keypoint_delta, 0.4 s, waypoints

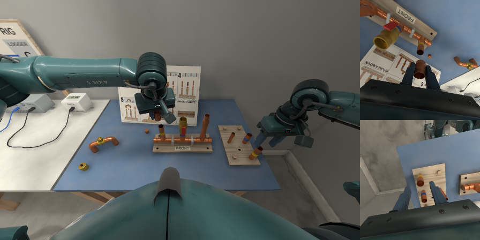R 311 376 243, -1 100 -1, -100 -1 -4, 48. L -85 312 326, -12 94 33, -95 -1 -32, 27. Base. Head -4 46. Camera 500, 0 72 69, 100 0 0

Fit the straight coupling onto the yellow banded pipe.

R500500500500499499500500500 L500510500527501507477500490 B500499500 E500500
